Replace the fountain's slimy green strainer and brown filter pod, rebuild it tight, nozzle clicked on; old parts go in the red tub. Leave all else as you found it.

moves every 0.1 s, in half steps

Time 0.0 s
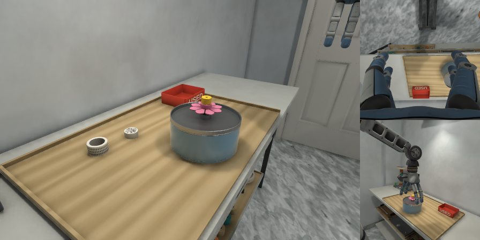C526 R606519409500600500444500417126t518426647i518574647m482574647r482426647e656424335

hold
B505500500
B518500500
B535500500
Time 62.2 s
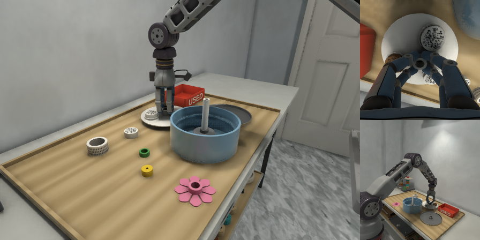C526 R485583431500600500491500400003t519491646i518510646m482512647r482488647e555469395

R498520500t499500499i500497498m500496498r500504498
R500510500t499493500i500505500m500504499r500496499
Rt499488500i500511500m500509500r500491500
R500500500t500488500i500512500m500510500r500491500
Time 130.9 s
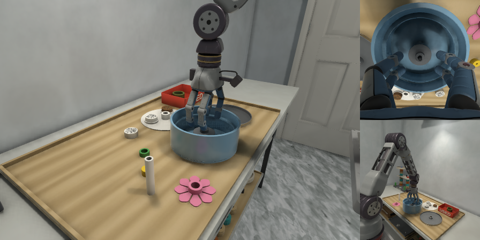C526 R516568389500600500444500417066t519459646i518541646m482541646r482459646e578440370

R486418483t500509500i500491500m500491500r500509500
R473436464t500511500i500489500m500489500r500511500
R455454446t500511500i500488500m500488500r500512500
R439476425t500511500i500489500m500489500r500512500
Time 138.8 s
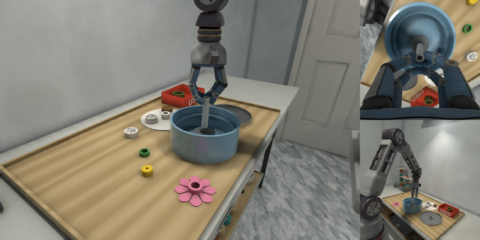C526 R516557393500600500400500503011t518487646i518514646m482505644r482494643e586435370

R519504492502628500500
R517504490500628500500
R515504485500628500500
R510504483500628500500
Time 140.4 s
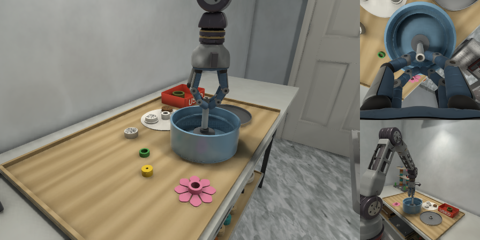C526 R516557384500600501600500505013t518486646i518515647m482506644r482493644e587434366

R500502500t500499500i500500499m500501500r500499500
Rt500499500i500500499m500501500r500499500
Rt500497500i500502500m500503500r500497500
Rt500495500i500504500m500508501r500493501
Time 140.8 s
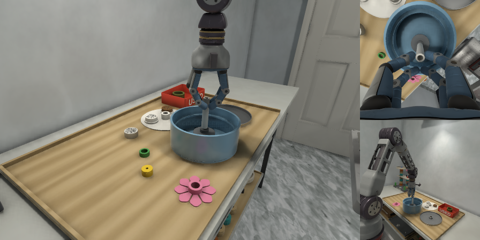C526 R516557384500600500600500504018t518483646i518517646m482509644r482491644e587434366

R500500500498498500500t500496500i500504500m500509502r500492502
R502500500498492500500t500498500i500502500m500508502r500492502
R504500500500474500500m500506501
R508500501500444500500
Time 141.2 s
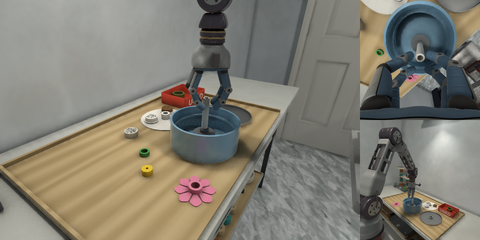C526 R517557384500600500599500516023t518480646i518520646m482518646r482482646e587434366

R512500503500416500500r500498500
R515500507500398500500
R515498511500388500500r500499500
R511500513500384500500
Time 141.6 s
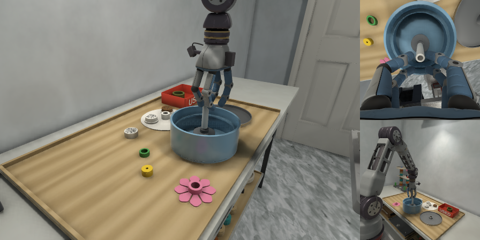C526 R519557386500600500564500577023t518480646i518520646m482519646r482481646e589433366

R509500515500382500500
R505500516500382500500
R504498518500382500500
R500500518500384500500
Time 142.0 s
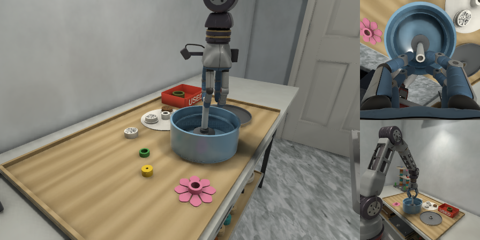C526 R520557389500600500487500599023t518480646i518520646m482519646r482481646e590433367

R496500518498384500500
R491500515498384500500
R489500513500382500500
R487500511500382500500
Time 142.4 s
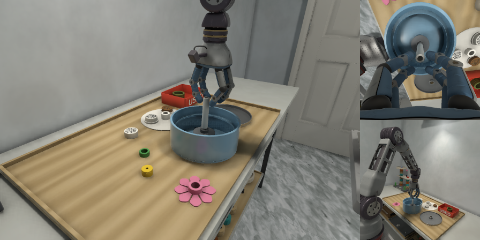C526 R519557392500600500419500559023t518480646i518520646m482519646r482481646e588434369

R485500509500382500500
R482500506500384500500
R482498502500384500500
R484500500500384500500
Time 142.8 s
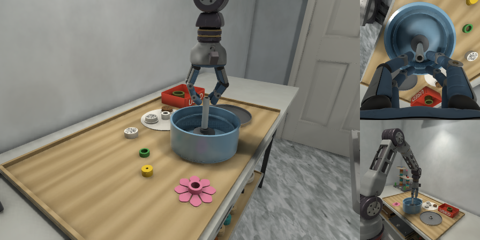C526 R515557393500600500402500482023t518480646i518520646m482519646r482481646e586435370

R484498496500382500500
R483500492500382500500
R485500487500382500500
R489500485498384500500
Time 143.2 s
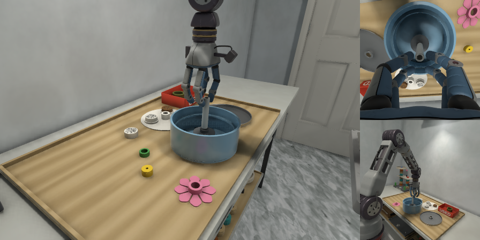C526 R512557392500600500438500422023t518480646i518520646m482519646r482481646e584436369

R493498485498384500500
R496500484500384500500
R500500482500382500500
R502500482500382500500
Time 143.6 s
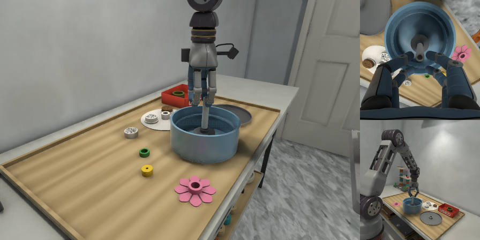C526 R512556388500600500525500403023t518480646i518520646m482519646r482481646e584436368

R504500484500392500500t500503500i500497500m500498500r500502500
R507500487500410500500t500504500i500495500m500496500r500503500
R507500491498436500500t500504500
R504498498498466500500t500504500i500495500m500496500r500503500
